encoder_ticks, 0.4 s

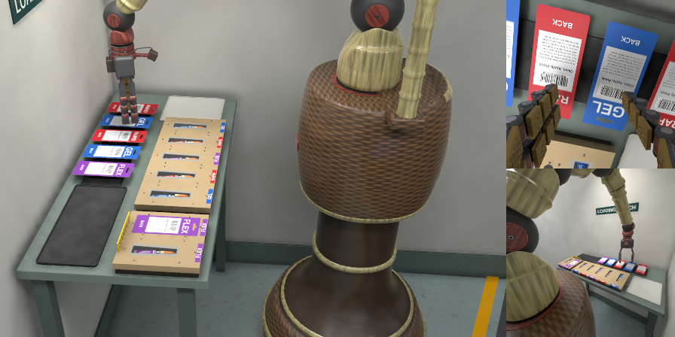R joints 10 41 25 76 0 39 -24, 681 -109 79, -1 1 -100, 23 -97 -1, 75. Torso joints 237. Camera 339 1397 871, -1 -84 -54, -100 -1 3
2158,2513,2327,2913,2054,2490,1779,75,237

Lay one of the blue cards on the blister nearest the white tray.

2186,2555,2312,2866,2053,2508,1934,75,237
